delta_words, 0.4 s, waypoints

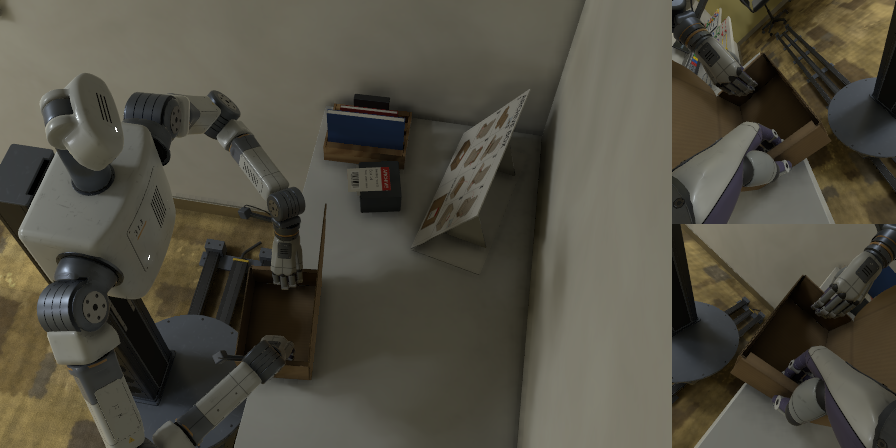R -202 1755 680, -1 98 -18, 10 18 98, 7, tips 15 34 124, 20 55 124, 4 56 123, -12 58 120, -28 56 110. L -180 1744 939, 2 98 19, 9 -20 98, 8, tips 15 -50 123, 21 -73 125, 4 -74 124, -13 -73 121, -28 -73 109. Camera 1793, -2 85 52, 100 3 0

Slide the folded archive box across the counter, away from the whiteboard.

R down 5 near 1 tipaway 0 close 7t504529487i501488494m501494498r500500500l500500500 L down 12 near 3 tipaway 0 close 8t503476488i500513497m500504499r500504499l500499500
